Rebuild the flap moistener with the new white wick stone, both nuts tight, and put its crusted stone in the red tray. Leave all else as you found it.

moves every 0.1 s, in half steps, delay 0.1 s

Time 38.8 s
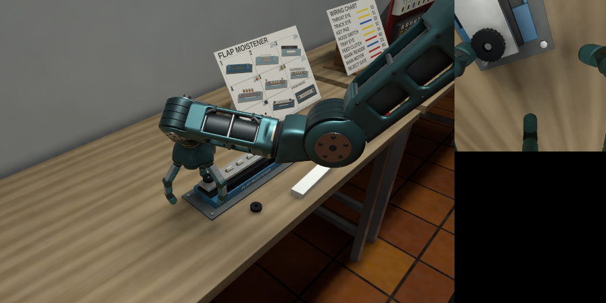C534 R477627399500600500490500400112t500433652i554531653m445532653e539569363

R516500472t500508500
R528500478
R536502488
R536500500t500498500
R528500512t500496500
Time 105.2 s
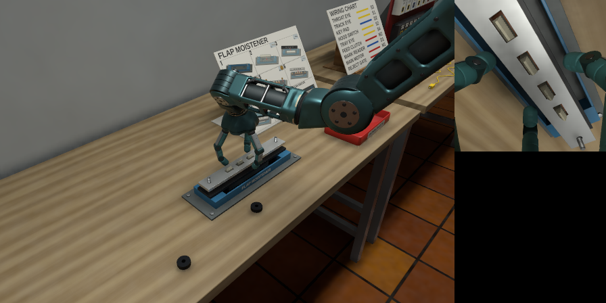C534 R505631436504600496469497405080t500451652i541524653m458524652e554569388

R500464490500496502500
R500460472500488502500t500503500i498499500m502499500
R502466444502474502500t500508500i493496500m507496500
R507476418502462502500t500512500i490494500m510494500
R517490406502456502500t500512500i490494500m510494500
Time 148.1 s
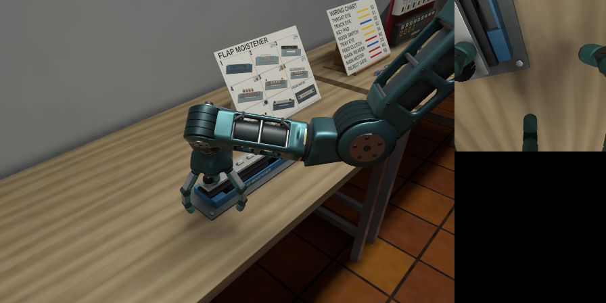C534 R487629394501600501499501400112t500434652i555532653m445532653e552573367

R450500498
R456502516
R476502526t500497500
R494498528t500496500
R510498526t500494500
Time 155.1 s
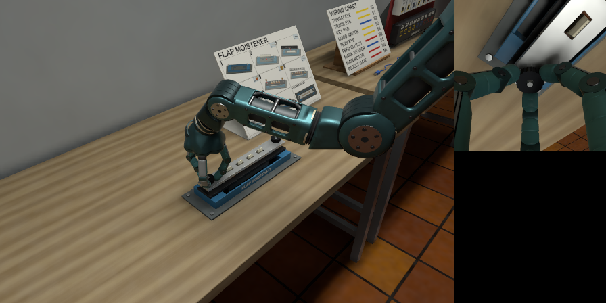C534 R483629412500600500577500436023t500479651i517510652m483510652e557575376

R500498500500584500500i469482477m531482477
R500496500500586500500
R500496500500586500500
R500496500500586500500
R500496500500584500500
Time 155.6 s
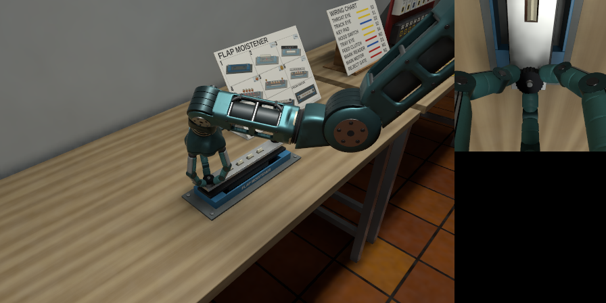C534 R483629412500600500510500400022t500480651i517510652m484510652e547568376

R500496500502584500500
R500496500502586500500
R502496500500580500500
R502496500500550500500
R502496500500518498500
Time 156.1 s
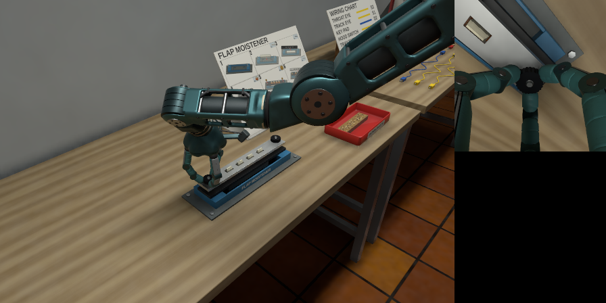C534 R482629412500600501440500420022t500480651i517510652m483510652e534556380

hold
hold
Rt500517492i476486485m524486485
Rt500506498i491495496m509495496
Rt500499500i501500500m499500500
Rt500499500
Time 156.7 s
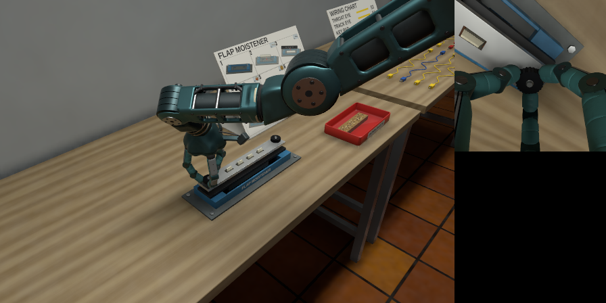C534 R482629412500600500438501422024t500479651i517510652m483510652e533555380

Rt500498499i501501499m499501499
Rt500498499i501501499m499500499
Rt500494500i506504500m495503499
Rt500492501i509505500m491505500
Rt500494501
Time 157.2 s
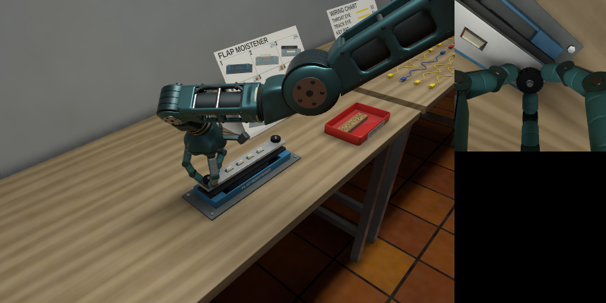C534 R483628412500600501437501422033t500474651i521512652m478512652e533555380

Rt500497501i504502500m496502500
Rt500499501
hold
Rt500499500
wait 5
R500502500
hold
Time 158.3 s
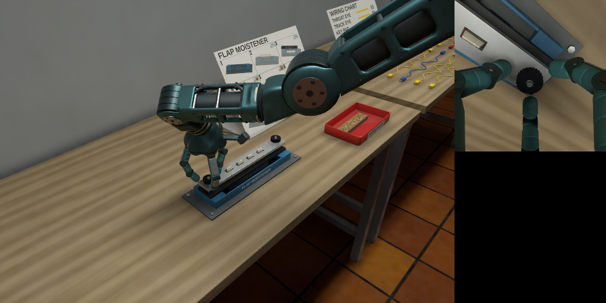C534 R483628412500600501437501422046t500469652i527515652m473516652e533555380

hold
hold
R500500500500456502500
R500500500498412502500
R504500498500394500500
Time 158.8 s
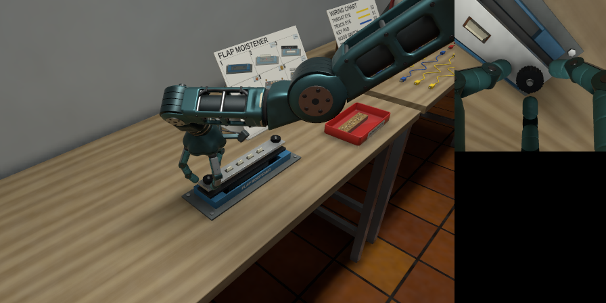C534 R482629412500600500456500410046t500469652i527515652m473516652e535558379

R502498500502394500500
R502500500502394500500
R500500502500394500500
R500502502500394500500
R502502502500402502500
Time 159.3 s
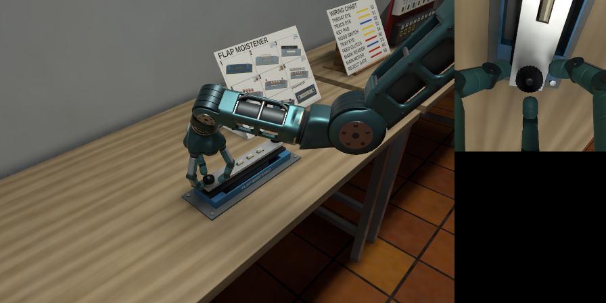C534 R482629412501600500559500419046t500469652i527515652m473516652e555573376

R502500502500438502500
hold
R500500500500496500500
Rt500502500i498499500m502499500
Rt500508500i494496500m506496500
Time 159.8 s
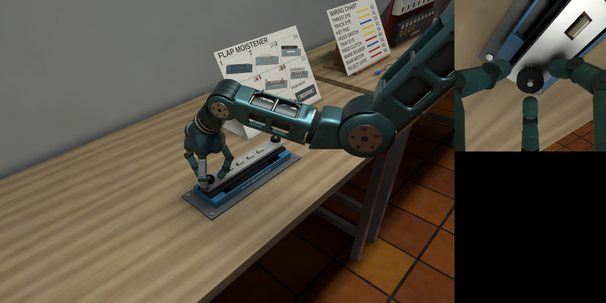C534 R483628412500600500579500439045t500469652i527515652m473516652e558575377

Rt500511500i490495500m509495500
Rt500511500i490494500m510494500
Rt500505500i496498500m504497500
Rt500507497i491495496m509495496
Rt500516491i480488487m520489487
Rt500521488i474485482m526485483
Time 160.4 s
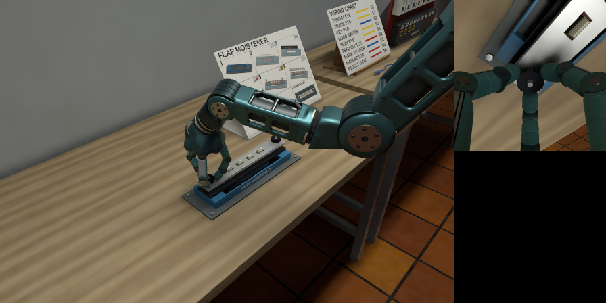C534 R483629412500600500579500439025t500479652i518510652m482510652e558575377

R500498500500506500500t500517491i479488487m520489488
R502498498500536500500t500516492i480488488
R502498498500568500500
R500498498500582500500t500519490i477487485m522487486
R500498498500586500500t500521489i474485483m525485484
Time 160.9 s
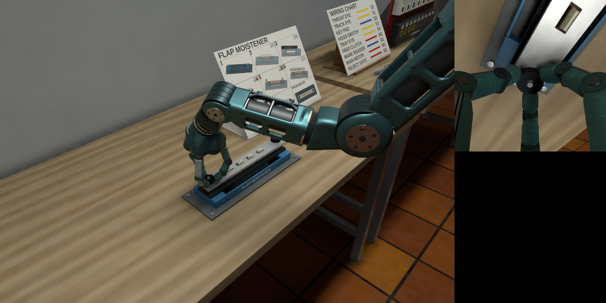C534 R483629412500600500555500417023t500480651i517510651m483510651e554573376

R500498498500588500500t500523487i472483480m528484481
R500498498500588500500
R500498500500588500500m527484481
R500498498500588500500
R500498498500588498500
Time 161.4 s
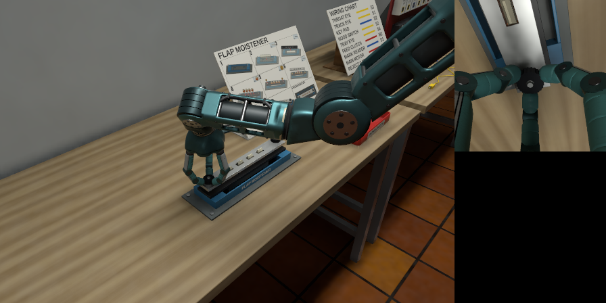C534 R483629412499600500488500401023t500480651i517510651m483510651e544566376

R500498500500582498500
R502498500500552500500
R502498500500522500500
hold
hold
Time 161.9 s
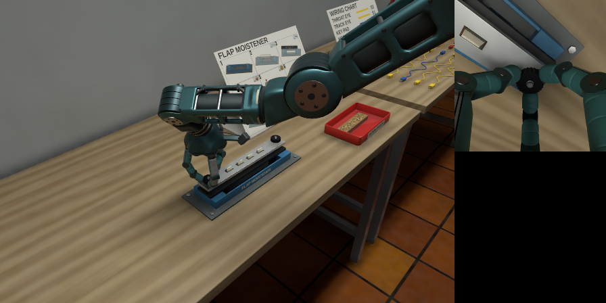C534 R483629412500600501438500422023t500480651i517510651m483510651e534555380

hold
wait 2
R502496500
hold
hold
Rt500518491i479487487m522487487
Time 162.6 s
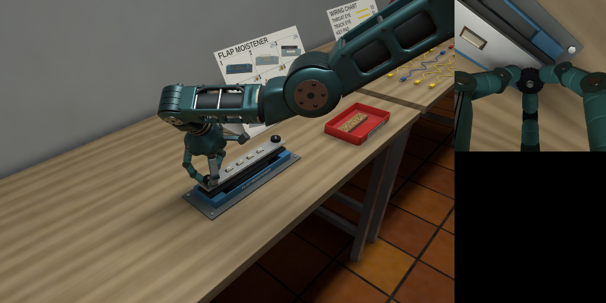C534 R483629412500600500438500421023t500480651i517510651m483510651e534555380

Rt500506497i492495496m508495496
Rt500499500i501500500m499500500
Rt500499500
R500498500t500498500i502501500m499500500
R500500500t500498500i502501500m499500500
Rt500494500i505503500m496502500
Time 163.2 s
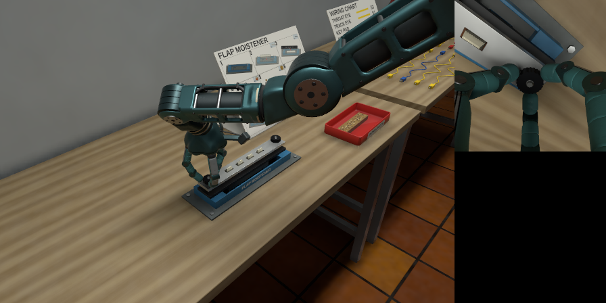C534 R483628412500600500437500422029t500477652i519511651m480512652e533555380

Rt500493501i507504501m493504500
hold
Rt500496501
Rt500498500i502501500
hold
Ri501501500
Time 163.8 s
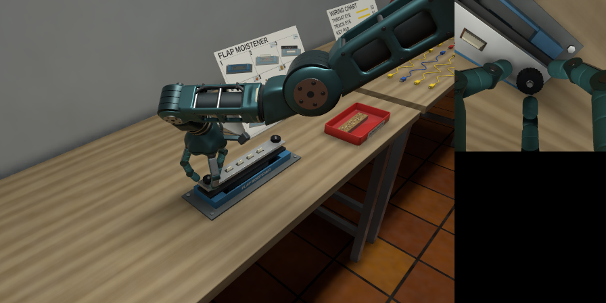C534 R483628412500600500437500422045t500469652i527515652m473516652e533555380

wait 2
R500472500500480500500
R504446496500462500500t500497500i503502500m497501500
R518436480500454500500t500491500i508505500m493504500
R530434466500450500500t500486500i512507500m488507500
R542432454500446498500t500486500i513507500m488507500
